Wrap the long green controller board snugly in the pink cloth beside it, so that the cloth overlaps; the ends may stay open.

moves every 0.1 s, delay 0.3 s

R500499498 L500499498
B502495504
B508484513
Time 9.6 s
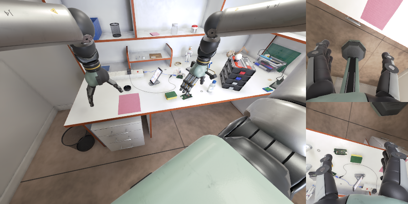C548 R560599364500600499415499447126t500425645i523574647m500574647r477574647e603506306 L441591337500600500585500553126t500576645i523426647m500426647r477426647e420506264

L500500500 B516470523
B521459531
B523456534
B521460531
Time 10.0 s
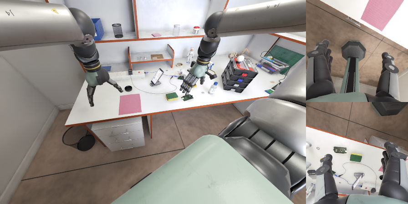C547 R560599365500600499415500447126t500425645i523574647m500574647r477574647e603506309 L442591338500600500585500553126t500576645i523426647m500426647r477426647e421506267

B515471522
B507486511
hold
hold
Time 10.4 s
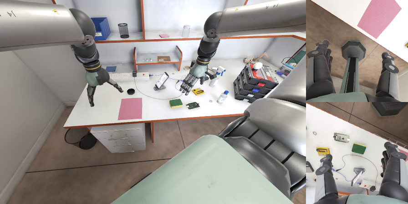C548 R559600363500600498415499447126t500425645i523574647m500574647r477574647e601506304 L441592336500600499585501553126t500576645i523426647m500426647r477426647e418506262

hold
R502502503
hold
hold
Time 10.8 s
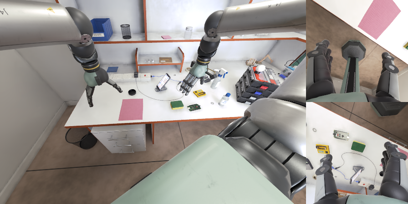C548 R560599364500600499415500447126t500425645i523574647m500574647r477574647e603506307 L441591337500600500585500553126t500576645i523426647m500426647r477426647e420506265

hold
hold
hold
R505506502500493500500t500501500i500499500m500499500r500499500
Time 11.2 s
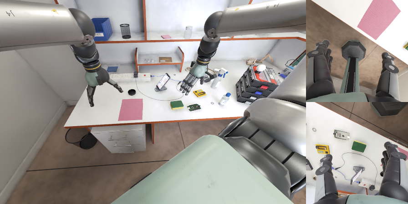C548 R560600363500600499415499447126t500425645i523574647m500574647r477574647e602506306 L441591337500600499585500553126t500576645i523426647m500426647r477426647e419506264

R511515505500485500500t500504500i500496500m500496500r500496500
R516523507500477500500t500508500i500492500m500492500r500492500
R518527509501472500500t500510500i500490500m500490500r500490500
R520529509501469499500t500510500i500490500m500490500r500490500
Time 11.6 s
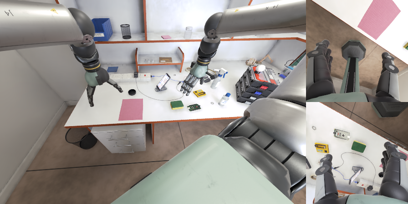C548 R562603365500600499421499439126t500426645i523572647m500572647r477572647e603507307 L441591337500600500585500553126t500576645i523426647m500426647r477426647e420506264

R520530509501468499500t500508499i500490499m500490499r500490499
R519530509501469500500t500507499i500489499m500489499r500489499
R518531508501468500500t500506500i500489500m500489500r500489500
R517532508501468500500t500507500i500489500m500489500r500489500
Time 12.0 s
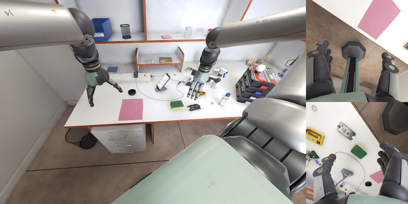C548 R570615369501600499456499410104t500437646i523559647m500559647r477559647e603511310 L441591337500600500585500553126t500576645i523426647m500426647r477426647e420506264

R516533507501469500500t500508500i500494500m500494500r500494500
R514533506501470500500t500509500i500495500m500495500r500495500
R511535505501473500500t500509500i500498500m500498500r500498500
R508538503501484500500t500503500i500495500m500495500r500495500
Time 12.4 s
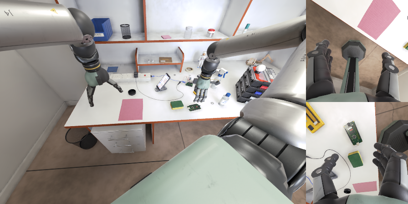C548 R578630373500600499502499400085t500444645i523547647m500547647r477547647e602516315 L441591337500600500585500553126t500576645i523426647m500426647r477426647e419506264

R505540502t500498500i500499500m500499500r500499500
R503534500t500500499
R501525499t500502500
R499512499t500504500i500501500m500501500r500501500
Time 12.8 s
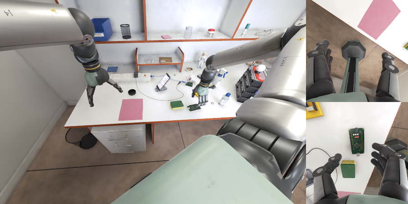C548 R582647376500600500528500404076t500450645i523544646m500544646r477544646e601524321 L441591337500600500585500553126t500576645i523426647m500426647r477426647e419506264

R500502498
hold
hold
hold
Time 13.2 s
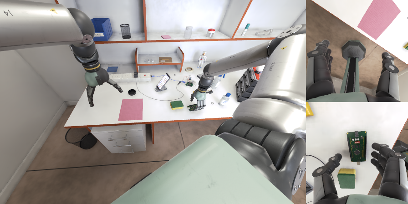C548 R582654376500600500527500404075t500452645i523544646m500544646r477544646e601529323 L441591337500600500585500553126t500576645i523426647m500426647r477426647e419506264

hold
hold
R499497498
hold
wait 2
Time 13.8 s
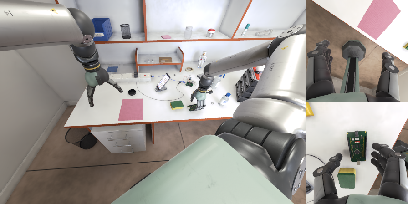C548 R582654376500600500527500404074t500452645i523544646m500544646r477544646e601529323 L441591337500600499585500553126t500576645i523426647m500426647r477426647e419506264

R500500498
R500502498
R500504498
R500504498
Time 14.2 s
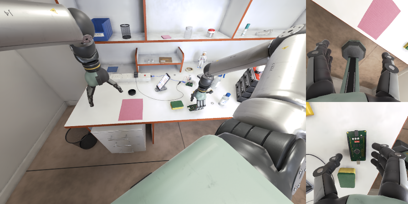C548 R582654375500600500527500404074t500452645i523544646m500544646r477544646e601529323 L441591337500600499585500553126t500576645i523426647m500426647r477426647e419506264

R500504497
R500504497
R500504498
R500504498
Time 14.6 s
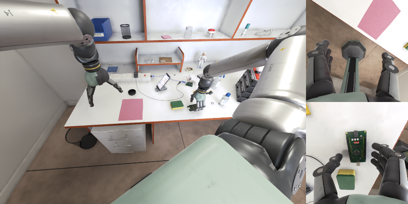C548 R582656375500600500527500404074t500452645i523544646m500544646r477544646e601530324 L441591337500600499585500553126t500576645i523426647m500426647r477426647e419506264

R500505497
R500504497
R500504498
R500504498
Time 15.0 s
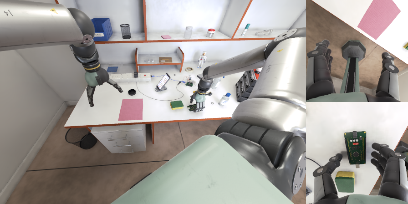C548 R582659375500600500527500404074t500452645i523544646m500544646r477544646e601532325 L441591337500600499585500553126t500576645i523426647m500426647r477426647e419506264

R500504498
R500499499
R500498498500500500500
hold
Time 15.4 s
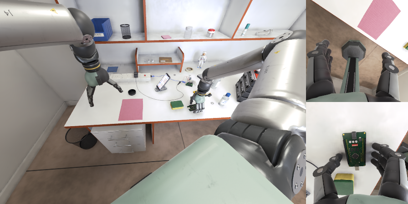C548 R582661375500600500527500404074t500452645i523545646m500545646r477545646e600533325 L441591337500600500585500553126t500576645i523426647m500426647r477426647e420506264

hold
hold
hold
Ri500498500m500498500r500498500
Rt500504500i500495500m500495500r500495500
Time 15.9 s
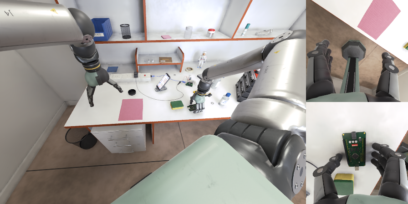C548 R582661374500600500527500404075t500452645i523545646m500545646r477545646e600533325 L441591337500600499585500553126t500576645i523426647m500426647r477426647e419506264

R500499499m500495500r500495500
Rt500504500i500495500m500495500r500495500
Rt500504499i500495500m500495500r500495500
Rt500504500i500495500m500495500r500495500
Rt500505500i500495500m500495500r500495500
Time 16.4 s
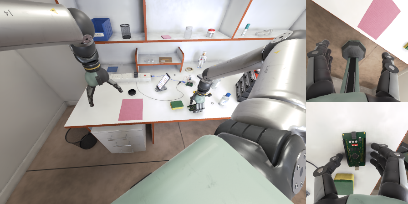C548 R582661374500600500527500404068t500455645i523541646m500541646r477541646e600533325 L441591337500600499585500553126t500576645i523426647m500426647r477426647e419506264

Rt500505500i500495500m500495500r500495500
Rt500505500i500495500m500495500r500495500
Rt500505500i500495500m500495500r500495500
Rt500505500i500495500m500495500r500495500
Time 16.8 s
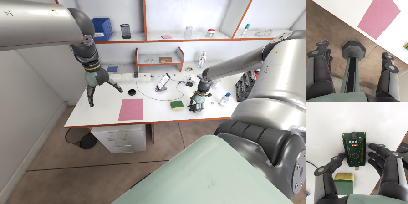C548 R582661374500600500527500404059t500459645i523536646m500536646r477536646e600533325 L441591337500600499585500553126t500576645i523426647m500426647r477426647e419506264

Rt500505500i500495500m500495500r500495500
Rt500501500i500495500m500495500r500495500
Ri500499500m500499500r500500501
Rt500505499i500498500m500499500r500499500
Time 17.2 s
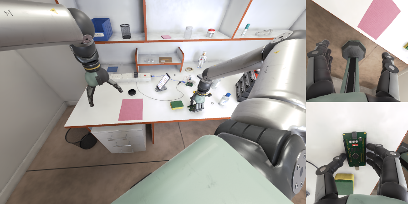C548 R582661374500600500527500404049t500464645i523531647m500531647r477531646e600533325 L441591337500600499585500553126t500576645i523426647m500426647r477426647e419506264

Rt500511498i500497499m500497499r500497499
R500498499t500514497i500495499m500495499r500496499
R500489498t500512498r500495499
R500478498t500512498i500493499m500494499r500494499
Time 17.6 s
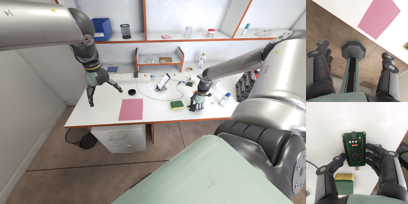C548 R582661374500600500527500404048t500464645i523530647m500530647r477530647e600533325 L441591337500600499585500553126t500576645i523426647m500426647r477426647e419506264

R498466498500499500500
R496458496500497500500
R490456491500497500500
R483458487500497500500
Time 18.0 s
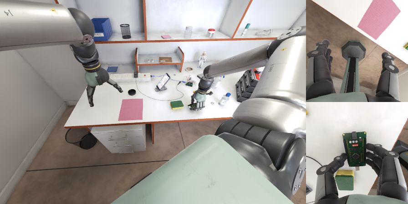C548 R581650374500600500528500404046t500466645i523530647m500530647r477530647e602527322 L441591337500600499585500553126t500576645i523426647m500426647r477426647e419506264

R479463485500497500500
R479471484500497499500
R481478486
R485484489499499500500
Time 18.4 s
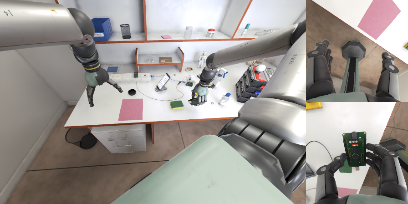C548 R575635370500600501532501405046t500466645i523530647m500530647r477530647e602516315 L441591337500600499585500553126t500576645i523426647m500426647r477426647e419506264

R491491493
hold
hold
hold
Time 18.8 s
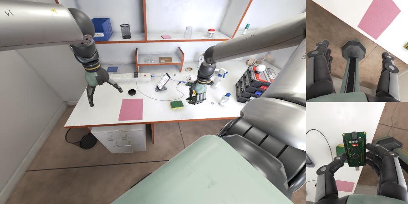C548 R569628366500600500534500406046t500466645i523530647m500530647r477530647e601511313 L441591337500600499585500553126t500576645i523426647m500426647r477426647e420506264

hold
B504505508
B512516522
B520528538
R493497499 B526538552
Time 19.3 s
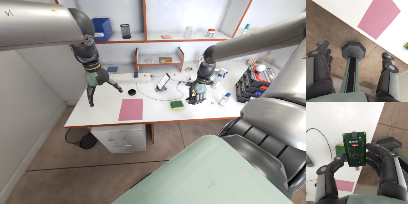C548 R569628366500600500534500406046t500466645i523530647m500530647r477530647e599511314 L441591337500600499585500553126t500576645i523426647m500426647r477426647e418506264

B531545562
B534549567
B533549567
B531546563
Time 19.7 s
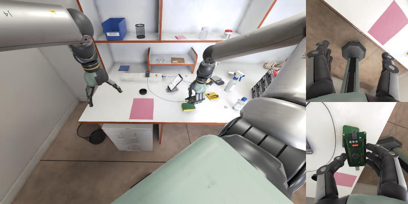C548 R568628365500600500534500406046t500466645i523530647m500530647r477530647e593511316 L440591337500600499585501553126t500576645i523426647m500426647r477426647e413506262

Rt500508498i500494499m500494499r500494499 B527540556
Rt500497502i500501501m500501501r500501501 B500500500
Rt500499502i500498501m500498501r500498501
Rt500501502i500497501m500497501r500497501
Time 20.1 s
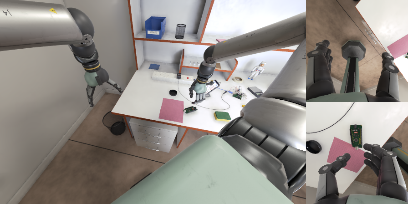C548 R570628365501600500534499406031t500476643i523523646m500524646r477524646e598511314 L442591336500600500585500553126t500576645i523426647m500426647r477426647e417506262

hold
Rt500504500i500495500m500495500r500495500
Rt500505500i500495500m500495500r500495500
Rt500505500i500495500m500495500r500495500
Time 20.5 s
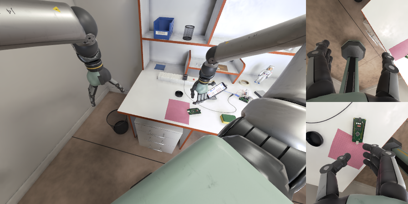C548 R570630365498600499534500406028t500476645i523521647m500521647r477521647e600512311 L444590336498600499585502552126t500576645i523426647m500426647r477426647e418505264

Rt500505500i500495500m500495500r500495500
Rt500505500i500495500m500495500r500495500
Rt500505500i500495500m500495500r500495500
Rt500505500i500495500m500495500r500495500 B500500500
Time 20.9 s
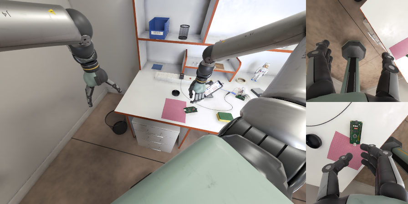C548 R570627366501600500534499406017t500481645i523515647m500516647r477516647e603511314 L441592337501600499585499553126t500576645i523426647m500426647r477426647e422506265

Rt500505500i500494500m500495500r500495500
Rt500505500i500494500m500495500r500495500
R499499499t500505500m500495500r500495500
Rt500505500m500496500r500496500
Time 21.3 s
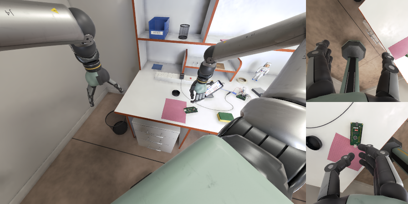C548 R569629366500600500534500406007t500486645i523510647m500510647r477510647e600511313 L441591337499600499585501553126t500576645i523426647m500426647r477426647e418506264

Rt500502500i500501500m500499500r500499500 L503499499
R503501499500501500500t500496500i500507500m500505500r500506500
R506504501500504500500t500492500i500510500m500508499r500510500
R508507502500505500500t500489500i500512500m500511500r500512500
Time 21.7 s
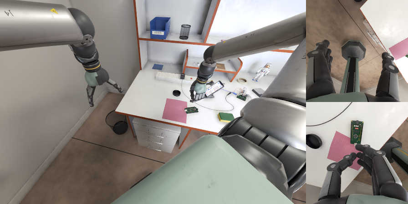C548 R569628366500600500534500406000t500491645i523505647m500506647r477505647e601511313 L442591337500600499585500553126t500576645i523426647m500426647r477426647e420506264

R509508502501505500500t500488500i500512500m500512500r500512500
R508509501501505500500t500488500i500512500m500513500r500512500
R506510500500505500500t500488500i500512500m500512500r500512500
R505511500500505500500t500487500i500512500m500512500r500512500
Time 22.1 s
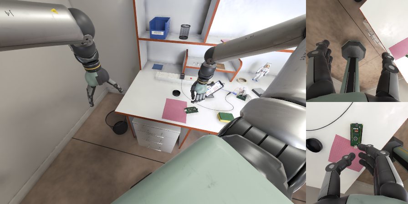C548 R572631367500600499529499404013t500484645i523515647m500515647r477515647e602514314 L441591337500600500585500553126t500576645i523426647m500426647r477426647e420506264

R504511501500506500500t500487500i500512500m500512500r500512500
R503511500500505500500t500487500i500512500m500512500r500512500
R502511499t500487500i500512500m500512500r500512500
R502510499t500489500i500511500m500511500r500511500
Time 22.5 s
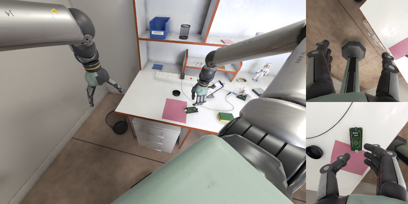C548 R575636368500600500521500402041t500470645i523529647m500529647r477529647e603518315 L441591337500600500585500553126t500576645i523426647m500426647r477426647e420506264

R501510499
R500510499
R500510498
R500509499
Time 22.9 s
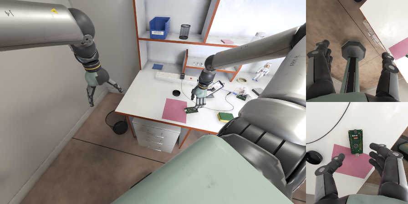C548 R576641368500600499518499402068t500457645i523542647m500542647r477542647e604521317 L441591337500600500585500553126t500576645i523426647m500426647r477426647e420506264

R500510499
R500510499
R500510498
R499509498
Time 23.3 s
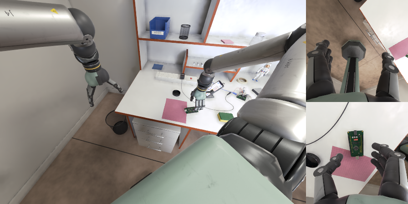C548 R576646368500600499518499402073t500454645i523545647m500545647r477545647e604524319 L441591337500600500585500553126t500576645i523426647m500426647r477426647e420506264

R499510498
R500510499
R500510499
R500507499
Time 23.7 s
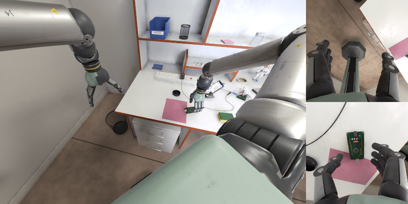C548 R575651368500600499518500402073t500454645i523545647m500545647r477545647e604528320 L441591337500600500585500553126t500576645i523426647m500426647r477426647e420506264

hold
hold
R500498498
hold
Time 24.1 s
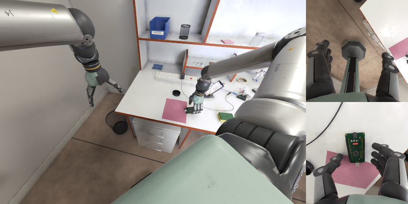C548 R576655368500600499518499402073t500454645i523545647m500545647r477545647e603530322 L441591337500600499585500553126t500576645i523426647m500426647r477426647e420506264

R500500498
R499502498
R499504498
R499505498501501500500
R499504498
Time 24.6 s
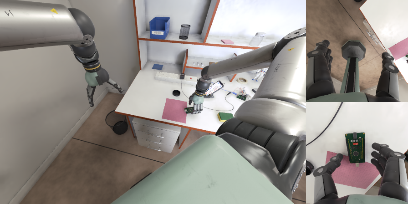C548 R576656368500600500518500402073t500454645i523545647m500545647r477545647e603530322 L441591337500600500585500553126t500576645i523426647m500426647r477426647e420506264

R499504498
R499504498
R498504498
R498504498
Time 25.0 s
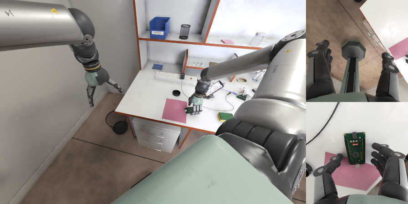C548 R575658368500600500517500402073t500454645i523545647m500545647r477545647e603532322 L441591337500600499585500553126t500576645i523426647m500426647r477426647e420506264

R499504497
R499504498
R500499498
R500498498
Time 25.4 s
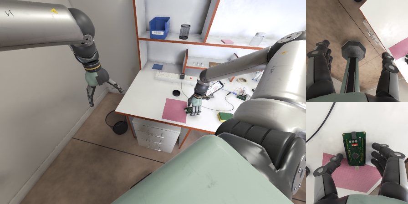C548 R575661367500600500517500402073t500454645i523545647m500545647r477545647e603533323 L441591337500600499585500553126t500576645i523426647m500426647r477426647e420506264

hold
hold
hold
hold
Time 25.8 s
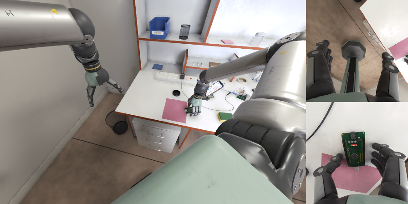C548 R575661367500600500518500402073t500454645i523545647m500545647r477545647e603533323 L441591337500600499585500553126t500576645i523426647m500426647r477426647e420506264

R499499499t500502500i500498500m500498500r500498500
Rt500504500i500495500m500495500r500495500
hold
Rt500504500i500495500m500495500r500495500
Rt500504500i500495500m500495500r500495500
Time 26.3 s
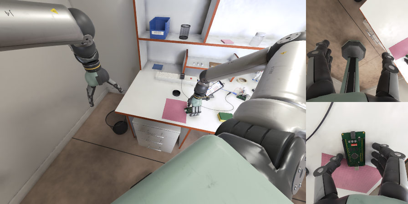C548 R574661367500600500517500402071t500455645i523544647m500544647r477544647e603533323 L441591337500600500585500553126t500576645i523426647m500426647r477426647e420506264

Rt500505500i500495500m500495500r500495500
Ri500495500m500495500r500495500
Rt500505500i500495500m500495500r500495500
Rt500505500i500495500m500495500r500495500
